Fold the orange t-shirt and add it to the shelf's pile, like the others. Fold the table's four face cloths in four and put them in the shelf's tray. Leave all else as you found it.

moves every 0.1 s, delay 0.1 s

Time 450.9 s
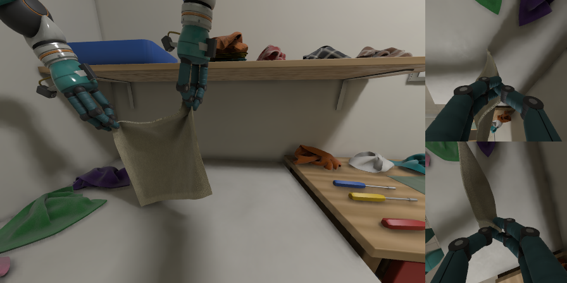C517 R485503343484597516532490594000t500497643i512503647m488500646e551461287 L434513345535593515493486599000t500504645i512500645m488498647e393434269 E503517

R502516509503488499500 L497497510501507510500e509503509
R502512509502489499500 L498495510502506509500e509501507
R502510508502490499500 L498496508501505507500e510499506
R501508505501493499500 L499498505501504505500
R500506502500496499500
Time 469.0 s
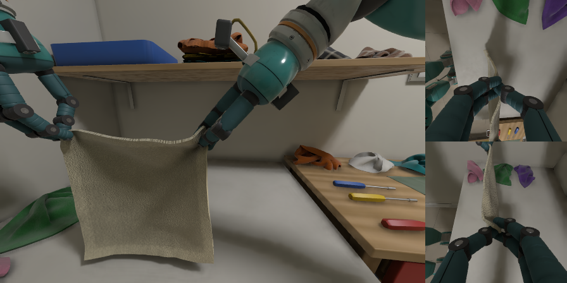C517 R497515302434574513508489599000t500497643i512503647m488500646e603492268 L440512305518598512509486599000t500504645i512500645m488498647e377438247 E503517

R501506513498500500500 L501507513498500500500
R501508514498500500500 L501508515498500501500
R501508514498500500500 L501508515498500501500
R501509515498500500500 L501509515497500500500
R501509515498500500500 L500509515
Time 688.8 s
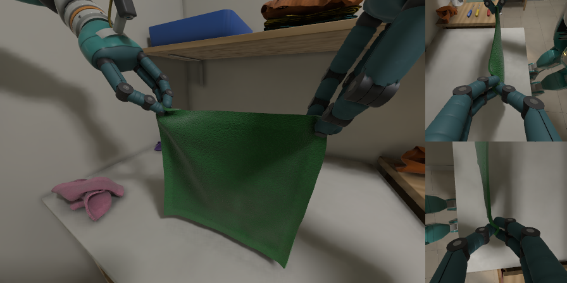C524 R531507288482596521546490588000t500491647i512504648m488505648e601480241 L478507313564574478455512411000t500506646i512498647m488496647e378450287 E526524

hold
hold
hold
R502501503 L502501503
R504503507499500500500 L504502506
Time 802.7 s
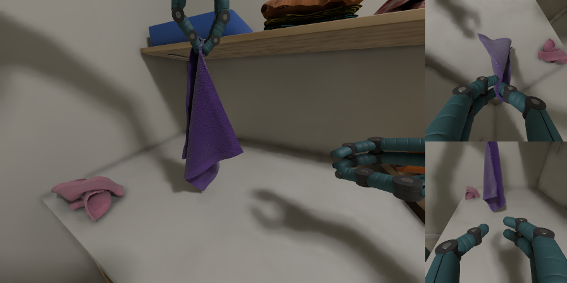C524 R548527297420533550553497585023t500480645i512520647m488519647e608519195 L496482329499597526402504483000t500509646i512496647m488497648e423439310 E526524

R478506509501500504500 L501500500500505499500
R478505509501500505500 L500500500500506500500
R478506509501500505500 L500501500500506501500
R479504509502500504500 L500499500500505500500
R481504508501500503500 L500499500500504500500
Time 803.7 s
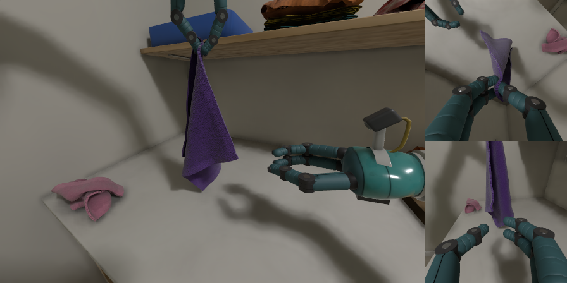C524 R530531305417521551552500585023t500480645i512520647m488519647e598527203 L496482329503597526400504498000t500509646i512496647m488497648e421440309 E526524

hold
hold
hold
hold
hold
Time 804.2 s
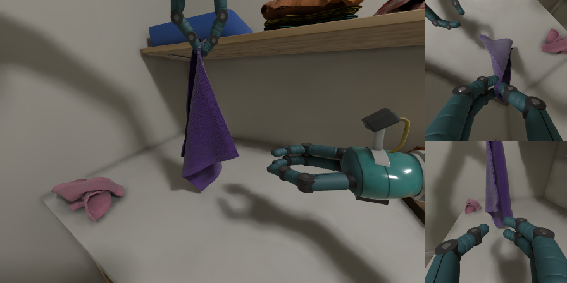C524 R529531304417521551552500585023t500480645i512520647m488519647e598527203 L496482329503597526400504498000t500509646i512496647m488497648e421440309 E526524

hold
hold
hold
hold
hold
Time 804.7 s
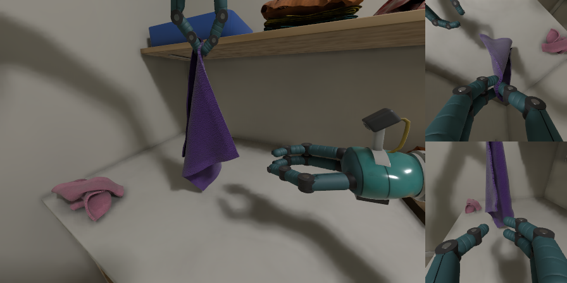C524 R529531304417521551553500585023t500480645i512520647m488519647e598527203 L496482329503597526400504498000t500509646i512496647m488497648e421440309 E526524

hold
hold
hold
hold
hold
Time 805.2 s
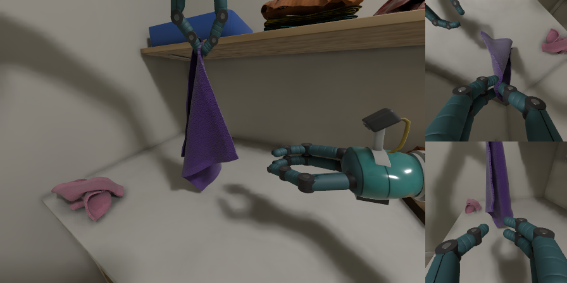C524 R529531304417521551553500585023t500480645i512520647m488519647e598527203 L496482329503597526400504498000t500509646i512496647m488497648e421440309 E526524

hold
hold
hold
hold
hold
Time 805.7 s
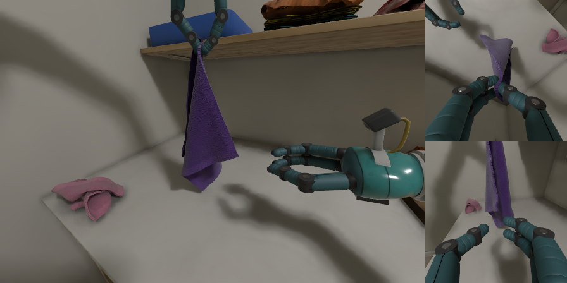C524 R529531304417521551553500585023t500480645i512520647m488519647e598527203 L496482329503597526400504498000t500509646i512496647m488497648e421440309 E526524

hold
hold
hold
hold
hold
R498499502
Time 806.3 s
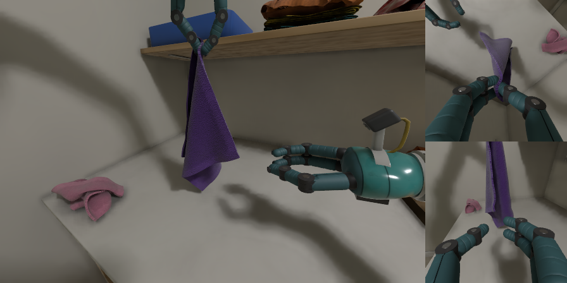C524 R529531304417521551553500585023t500480645i512520647m488519647e598527203 L496482329503597526400504498000t500509646i512496647m488497648e421440309 E526524

R495499503
R491499505500499500500
R488499507500498499500
R487499508500498499500
R487499508499498499500
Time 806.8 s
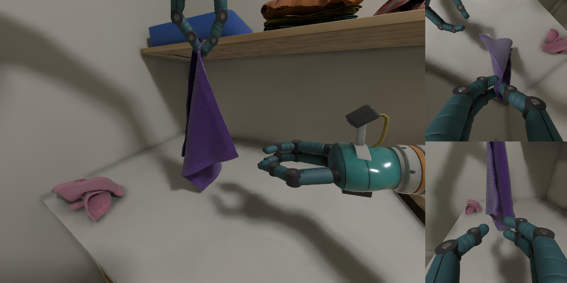C524 R524531307416522549550500586023t500480645i512520647m488519647e596527208 L496482329503597526400504498000t500509646i512496647m488497648e421440309 E526524

R486499508499498499500
R485499508500498499500
R486500507
R486500507499499499500
R486500507
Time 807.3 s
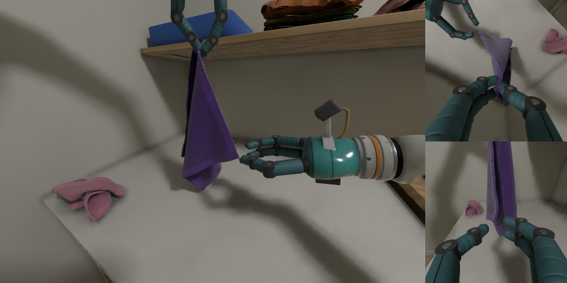C524 R516530311415524546548500588023t500480645i512520647m488519647e593526215 L496482329503597526400504498000t500509646i512496647m488497648e421440309 E526524

R486501508500499500500
R486503507
R488503505
R490502504
R493502503
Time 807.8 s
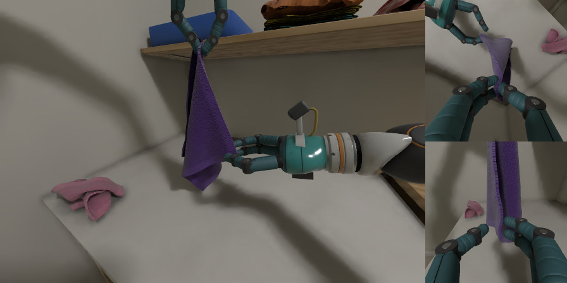C524 R509531315414524545547500588023t500480645i512520647m488519647e588527219 L496482329503597526400504498000t500509646i512496647m488497648e421440309 E526524

R497501502
hold
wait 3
Rt500505500i500494500m500494500
hold
Rt500505500i500494500m500494500
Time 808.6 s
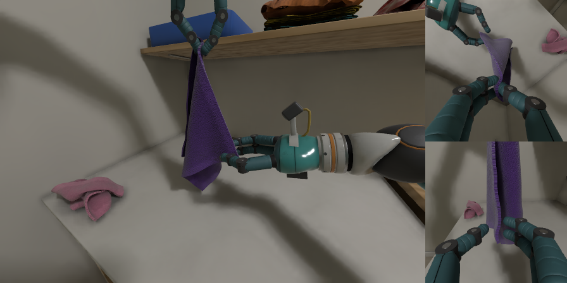C524 R509532315414524546547500588019t500481646i512517647m488517647e588527220 L496482329503597526400504498000t500509646i512496647m488497648e421440309 E526524

Rt500505500i500494500m500494500
Rt500505500i500494500m500494500
Rt500505500i500494499m500494499
Rt500505500i500494499m500494499
Rt500505500i500494500m500494500
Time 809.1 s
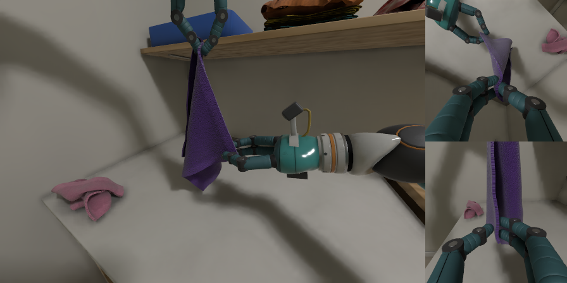C524 R509532315414524546547500588003t500489645i512509647m488508647e588527220 L496482329503597526400504498000t500509646i512496647m488497648e421440309 E526524

Rt500505500i500495500m500495500
Rt500506500i500494500m500494500
Rt500503499i500497499m500497499
Rt500508496i500493497m500493497
Rt500513494i500490495m500489495
Rt500515494i500489495m500488495
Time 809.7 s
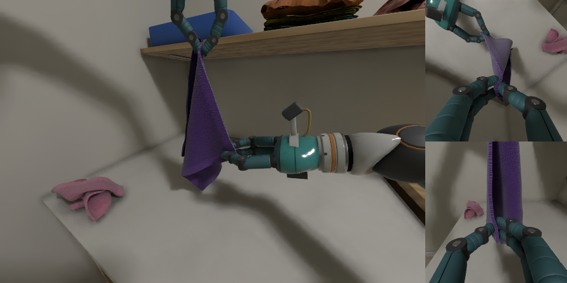C524 R509532315414524546547500588000t500491647i512505647m488506648e588527220 L496482329503597526400504498000t500509646i512496647m488497648e421440309 E526524

Rt500514494
hold
hold
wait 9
R502500498499500498500 L499500500499498499500
R504499496498500496500e511490502 L498501499498496499500
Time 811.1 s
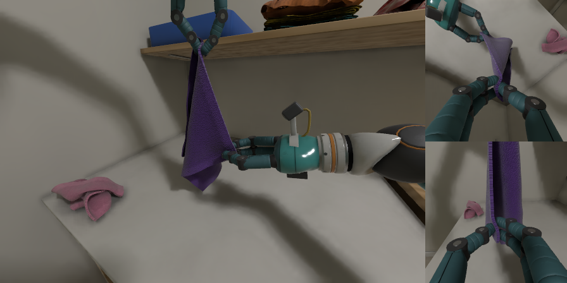C524 R509532315415525545547500588000t500491647i512505647m488506648e588526220 L496482329503597525400504497000t500509646i512496647m488497648e421440309 E526524

R506497494497500494500 L497502498498494498500
R508496493496500492500 L496503497497492497500
R509496492495499491500 L495503497496491497500
R509495492494499491500 L495504497496490497500
R509495491494500491500 L495504496496490497500
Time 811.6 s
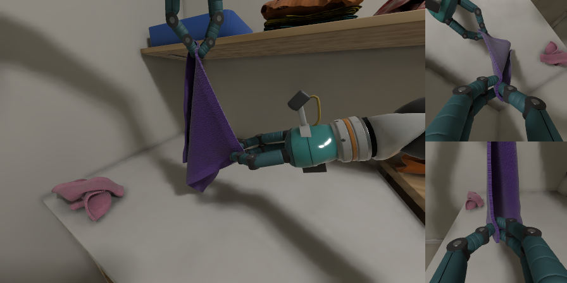C524 R513530311419541542546500589000t500491647i512505647m488505648e597517222 L494484327505598520402509481000t500509646i512496647m488497648e418441309 E526524

R509493491494500491500 L495505495496490497500
R509493491495499490500 L495505496496490497500
R508493491495499490500 L495505496496490497500
R507493491494500491500 L495506496496490497500
R507492491494500491500 L495506495497490497500e491499497
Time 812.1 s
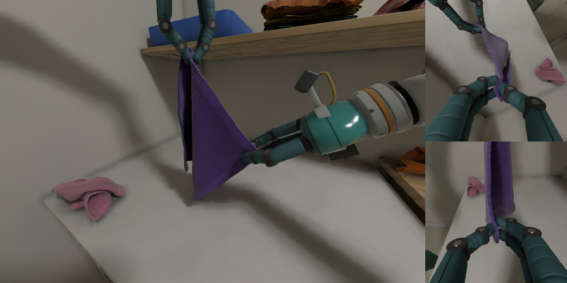C524 R518527306428559536546501589000t500491647i512505647m488505648e603507224 L491487325507599514408512462000t500509646i512497647m488497648e414443308 E526524

R507492491494499491500 L495506495497490497500
R507492492494499490500 L495506495496490497500
R505492492495500490500 L495507495496490497500
R505492492496501490500 L494508495496490497500
R505491491496501490500 L494508494496491497500
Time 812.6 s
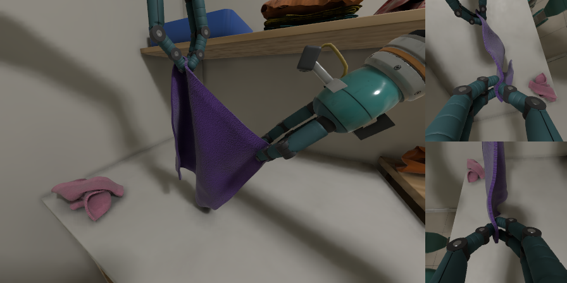C524 R522523301441575530546501589000t500491647i512505647m488505648e606496229 L488490322511599509418514444000t500509646i512497647m488497648e409443307 E526524

R505490491496500489500 L494508494496491496500
R505490492497500489500 L494509494496491496500
R504489492497500489500 L494509494496491497500
R504489492497501489500 L494510493496491497500
R504488491497501489500 L494511493496491497500
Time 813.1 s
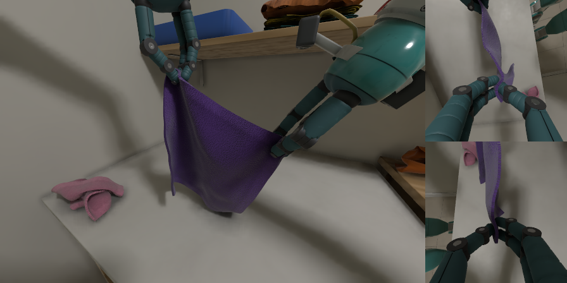C524 R525518296458587526547497588000t500491647i512505647m488505648e606485234 L485495318517599504430514430000t500509646i512497647m488497648e402445304 E526524

R503487491496500490500 L494511493496490496500
R503487492496500490500 L494511493497490496500
R503487492496501489500 L494512492497491497500
R502487492497501489500e492476511 L494512492496491497500
R501487492497500490500 L494512493496492497500
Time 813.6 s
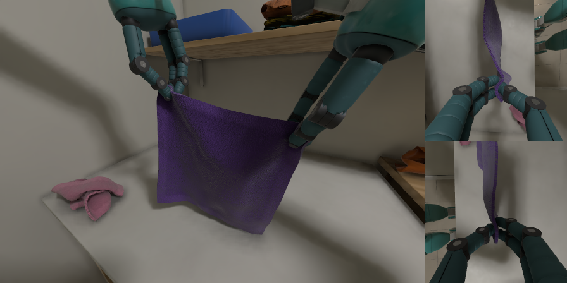C524 R527512291477595520547492588000t500491646i512505647m488505648e603473240 L482502314523597500445513418000t500509646i512497647m488497648e395447301 E526524

R501487493497500491500 L494511493497492497500
R502490495497501493500 L496510494497494498500
R501493496498501495500 L497506496498496498500
R501497498499500497500 L498503498
L499501500500499500500
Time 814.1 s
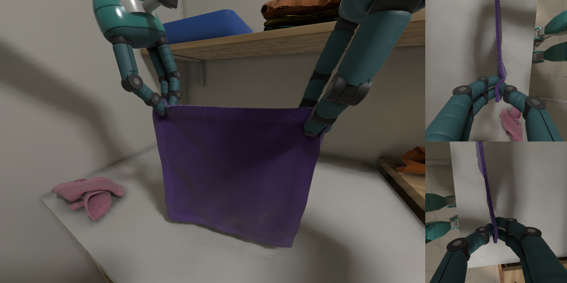C524 R528507288489598517546490588000t500491646i512505647m488505648e599467244 L480506311527596499453512412000t500509646i512497647m488497648e391448298 E526524

hold
R500500500
hold
hold
hold
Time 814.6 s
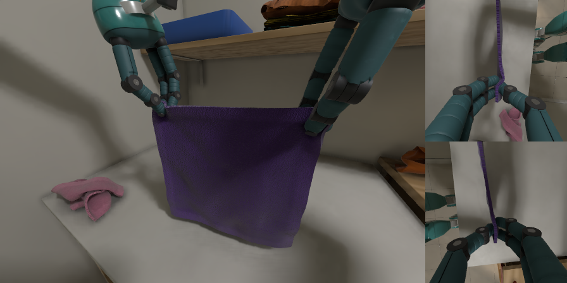C524 R528507288489598517546490588000t500491646i512505647m488505648e599467244 L480506311527596499454512412000t500509646i512497647m488497648e391448298 E526524

hold
hold
hold
hold
hold
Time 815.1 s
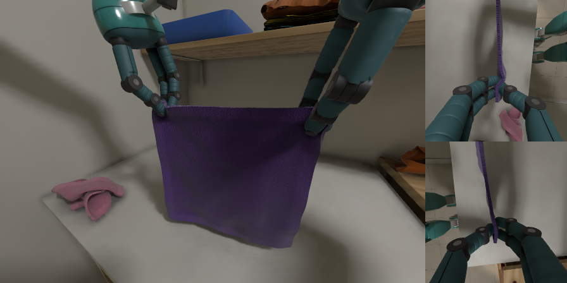C524 R528507288489598517546490588000t500491646i512505647m488505648e599467244 L480506311527596499454512412000t500509646i512497647m488497648e391448298 E526524

hold
hold
hold
hold
hold
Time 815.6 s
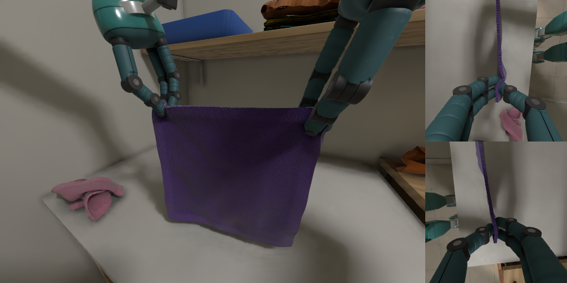C524 R528507288489598517546490588000t500491646i512505647m488505648e599467244 L480506311527596499454512412000t500509646i512497647m488497648e391448298 E526524

hold
hold
hold
hold
hold
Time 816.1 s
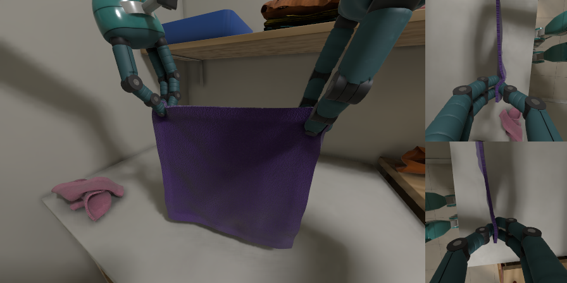C524 R528507288489598517546490588000t500491646i512505647m488505648e599467244 L480506311527596499454512412000t500509646i512497647m488497648e391448298 E526524

hold
hold
hold
hold
R502501503 L502501503
R503503507 L504502506
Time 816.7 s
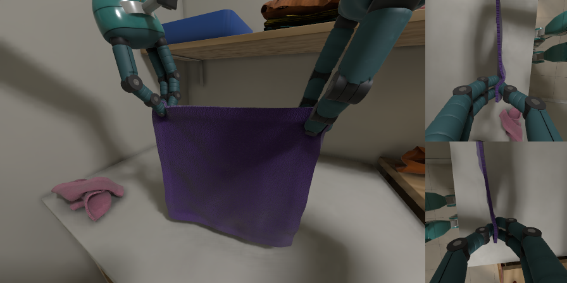C524 R528507289489598517546490588000t500491646i512505647m488505648e599467244 L481507312527596499454512412000t500509646i512497647m488497648e392449298 E526524

R505505510 L505504510499500500500
R506505513499500501500 L506505513
R507506515 L508506515499500501500
R507508515499500500500 L508507515
R508509515499500500500 L508508515499500501500
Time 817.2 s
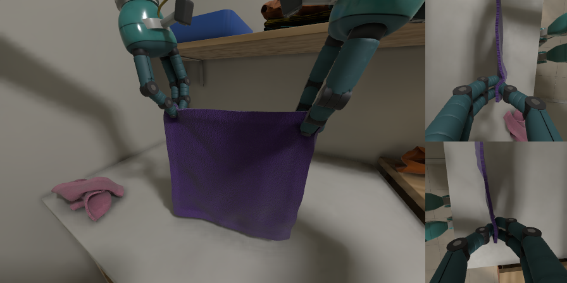C524 R532511296488598515546492588000t500491646i512505647m488505648e598469244 L484509319526597497454510412000t500509646i512497647m488497648e397451303 E526524

R507509515 L507509515
R507509515500500501500 L507509515
R507510514 L507509514500499500500e510503506
R507510514500500500500 L507510513e511503506
R507511513 L507510514500500500500e510505506
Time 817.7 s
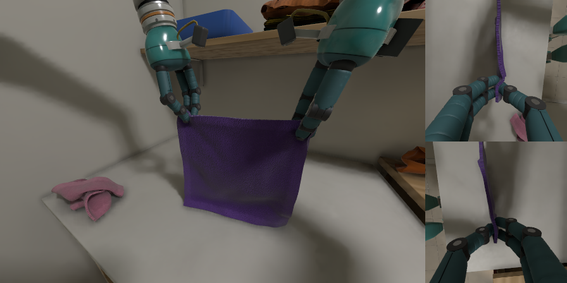C524 R535516304487598514546493588000t500491646i512505647m488505648e597472245 L488514327525597496454508411000t500509646i512497647m488497648e402454306 E526524

R507512513 L506512513
R507513513 L506513513
R507512513 L506513513
R506513512 L506513513
R506514512 L506514512
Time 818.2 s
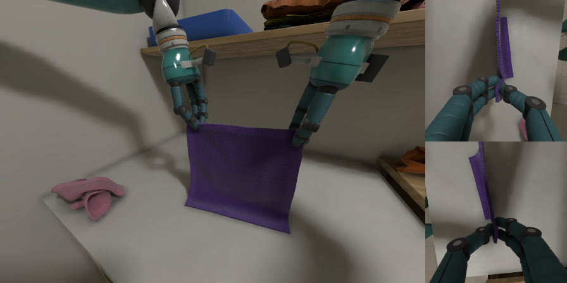C524 R539523311487598514546493588000t500491646i512505647m488505648e595475247 L492521334525597496454508412000t500509646i512497647m488497648e408458309 E526524

R506514512 L505514511
R506514511 L505514511
R506513510 L505514511501500500500
R506514510501500499500 L505514511
R505515510 L505514511501500499500
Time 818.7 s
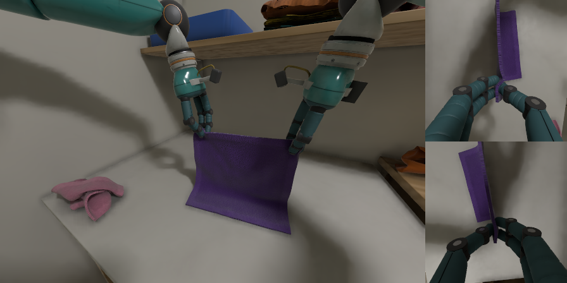C524 R542531318488598515546493588000t500491646i512505647m488505648e593478248 L495529340525597496454508412000t500509646i512497647m488497648e413463312 E526524

R505515510 L504515510
R506515510 L504515510501500500500
R506515510501500500500 L505515510
R505515510501500499500 L505516510501500500500
R505516509501500499500 L504516509
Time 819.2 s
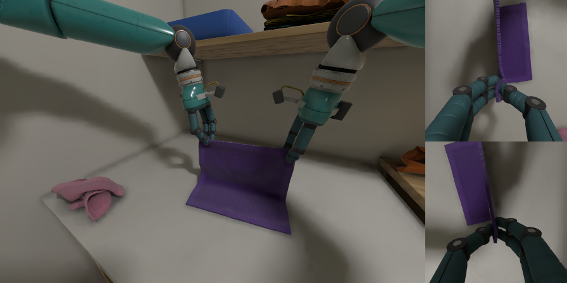C524 R545539323488598515546492588000t500491646i512505647m488505648e590482249 L498538346526597497454510412000t500509646i512497647m488497648e417469313 E526524

R504516508e495504502 L504516509501500499500
R505515508501500500500 L503516508
R504513508 L503515507501500500500
R503512505 L502512506e507503501
R503509503501500499500 L502508504
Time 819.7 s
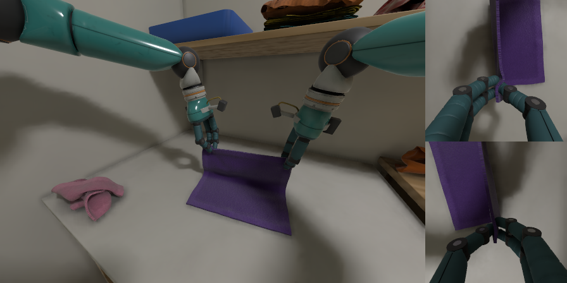C524 R546547327488598516546491588000t500491646i512505647m488505648e587485250 L499546350526597498454511412000t500509646i512497647m488497648e421473314 E526524

R502504502 L501503502
hold
R500500500
hold
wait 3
R500500499501500500500 L499500498502499499500
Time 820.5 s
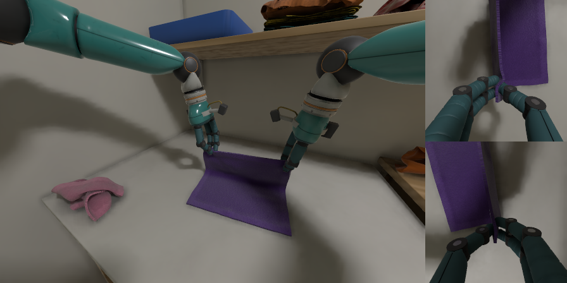C524 R547549328489598517546490588000t500491646i512505647m488505648e586486250 L500547350526596499454511412000t500509646i512497647m488497648e422473314 E526524

R499500498503499499500 L498500495504499498500
R499500496505498497500 L496500491505498498500
R499500495506498497500 L495500488506498498500
R498500494507498497500 L495501487507498497500
R498501494508498496500 L495501487508498497500
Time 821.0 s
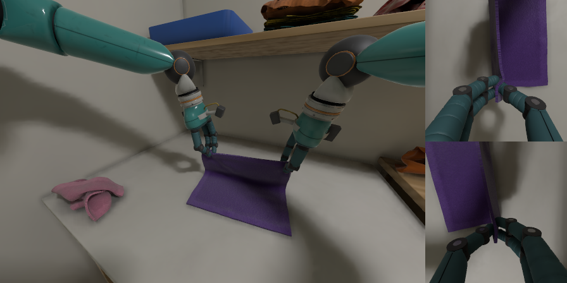C524 R546549326492596526543479588000t500491646i512505647m488505648e591487247 L498547346530595510458523412000t500509646i512497647m488497648e414472312 E526524

R497501493508498496500 L495500487508498497500
R497501493508497497500 L495501486508497496500
R497501493508497497500 L495501487508497496500
R497502492508498497500 L495501487508498497500
R497502491507498497500 L495501488507499497500
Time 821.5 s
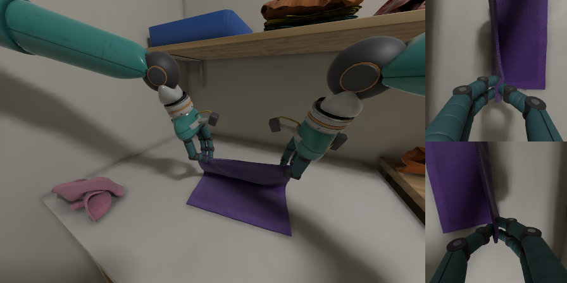C524 R544549322497591541537463585000t500492646i512505647m488505648e596489242 L495547339536590526464539415000t500509646i512497647m488497648e405471309 E526524

R497502491506499497500e507500494 L495502488506499498500
R497504491505500497500 L496504489505499498500
R497506491505500498500 L496506489505500498500
R496508490505500498500 L495507489504500498500
R496508489505500498500 L495508489504500499500
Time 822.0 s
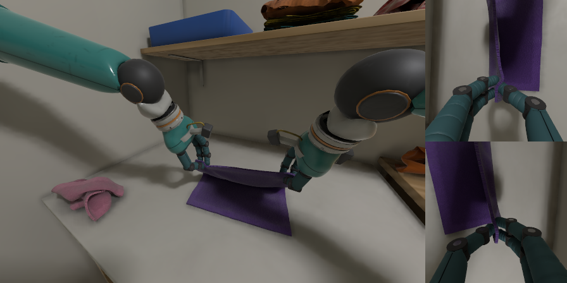C524 R543551317501586551535452581000t500492646i512505647m488505648e599491239 L493550333539585535466548419000t500509646i512497647m488497648e400474306 E526524

R496509489505500498500 L496509489505500499500
R496509490505500498500 L496510489505500498500
R496510490505499498500 L496511490504500498500e496508497
R496510490505499498500 L496511491504500499500
R497510491505500498500 L496510491504500499500
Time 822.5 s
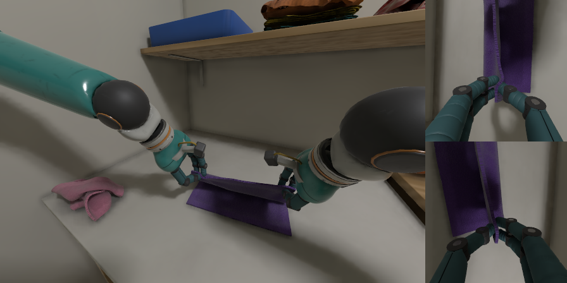C524 R541556312503581559532443576000t500492646i512506647m488505648e600497235 L491555327542581542468556424000t500509646i512497647m488497648e398479304 E526524

R497509492504500498500 L497509491504500499500
R497509492503500498500 L497510491503500499500
R497509493503500499500 L497511492503500499500
R497510493503500499500 L497511493503500499500
R498511493503500499500e499507496 L497511493503500499500
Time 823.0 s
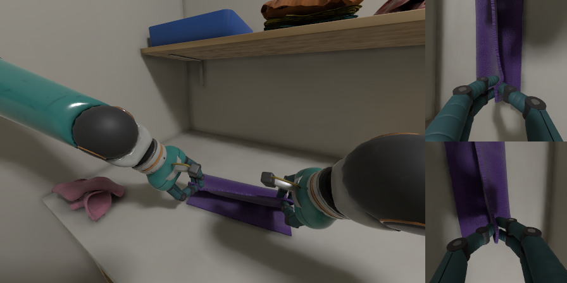C524 R539561308506576564531438572000t500492646i512506647m488505648e599503232 L490560323543577547469561427000t500509646i512497647m488497648e396486302 E526524

R498510494503500499500 L497511493503500499500
R498509494502500499500 L497510493503500499500
R498508495502500499500 L498508495502500499500
R499505497 L499506497501500499500
R500503499
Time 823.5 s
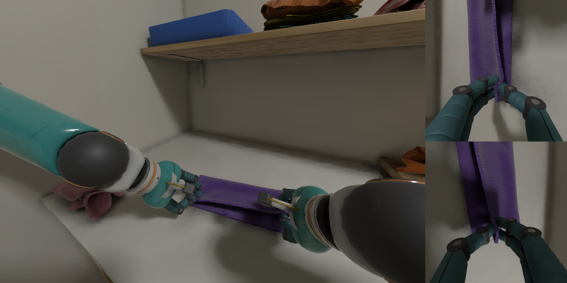C524 R538565305507574567530434569000t500492646i512506647m488505648e599507230 L488565320545574550470565430000t500509646i512497647m488497648e394491299 E526524

hold
L500500500
hold
Li500509496m500510495
R500498500t500507496i500495497m500495496 L500499500t500493496i500503497m500504496
R500497500t500496498i500506498m500506498 L500498500t500503498i500492498m500493498
R501497500t500489499i500512499m500513498 Lt500511499i500485499m500486499
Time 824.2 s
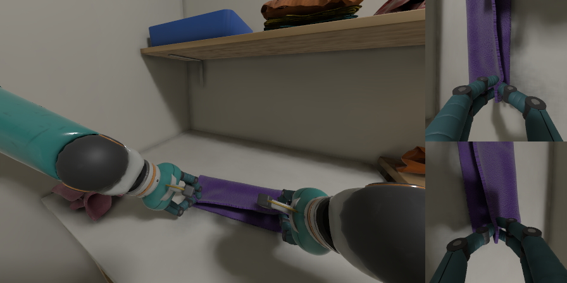C524 R538565305507574567530434569000t500492645i512507647m488506647e599506230 L488565320545574550471565430000t500508645i512495646m488495647e394491299 E526524

Rt500487500i500513500m500514500 Lt500513500i500485500m500485499
Ri500511501 Li500488501m500488500
Rt500496500i500505500m500505500 Lt500504500i500495500m500494500
Rt500499500m500501500 Li500499500m500498500
R500500499
R499500496 L498499498
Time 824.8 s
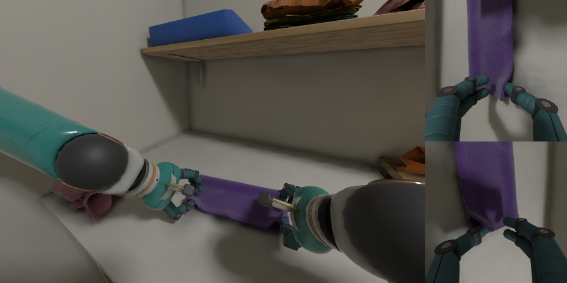C524 R538565305507574567530434569023t500479645i512519646m488519646e599506230 L488565320545574550471565430023t500521645i512481646m488480646e394491299 E526524

R499500492 L495499495
R498500487 L492499492
R497499484 L491498491
R497497486 L491497493
R498497489500499500500 L491497495
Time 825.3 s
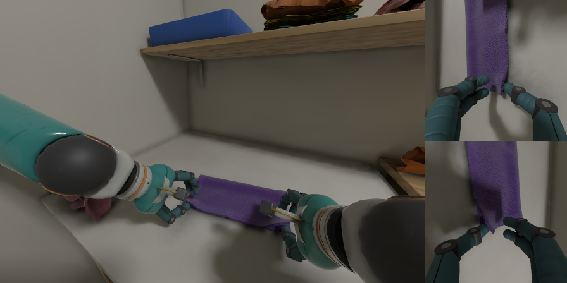C524 R537564299507574567530434569023t500479645i512519646m488519647e600508227 L485564316545574550471565430022t500521645i512481646m488481646e391490297 E526524

R499497494498496498500e504491502 L492496499497502499500
R500495498496493497500 L494495502493505497500
R500493501494491496500 L494493504491506496500
R499493502493490496500 L493493504490506495500
R498491502494490496500 L494491505490506495500
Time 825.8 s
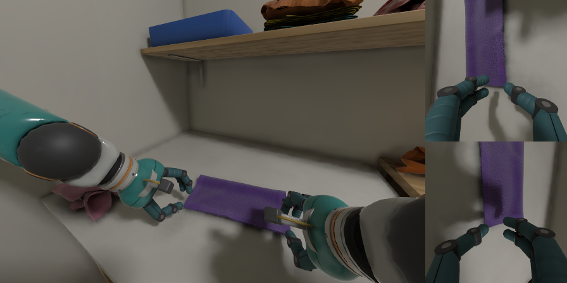C524 R537562297503577563518437576023t500479645i512519646m488519647e602501230 L481561316551577539468559426022t500521645i512481646m488481646e385480295 E526524

R498490502494491496500 L494490505491506496500
R497489503493490496500 L495488505491506496500
R497488503493490497500 L495487506490506495500
R497489503495492497500 L496488505492505496500
R497491502496494497500 L497490503493504497500
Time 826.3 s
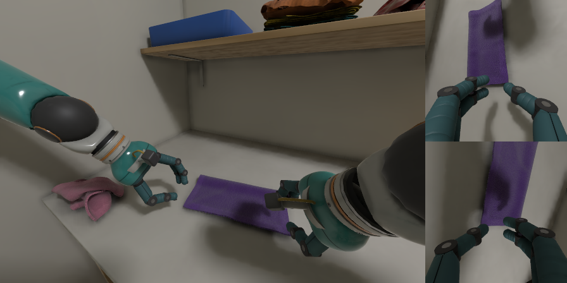C524 R535556298498584554499446584023t500479645i512519646m488519647e603491235 L478555319561577519464548420022t500521645i512481646m488481646e384465295 E526524

R497492502496494498500 L498492502493504497500
R497492503497495498500 L502493505495502497500e524468514
R498493502497496498500 L503495505497501497500
R498495502497497499500e498489506 L498494504497502499500e534463514
R497495502498497499500 L494491505497502500500e524471507
